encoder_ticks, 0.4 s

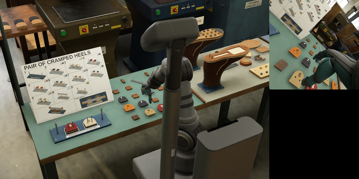R joints -32 9 -42 126 42 14 -43, 479 -40 105, 0 0 -100, 100 -6 0, 66, tips 13 0 105, 18 79 106, 3 78 105. Torso joints 522. Base. Camera -726 586 1133, 74 -34 -59, -43 -90 -2
1687,2153,1569,3479,2529,2203,1561,66,13,0,105,18,79,106,3,78,105,522,0,0,2048

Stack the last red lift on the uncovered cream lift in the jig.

1997,2259,1727,3463,2991,2249,1002,66,13,0,105,18,79,106,3,78,105,523,0,0,2048
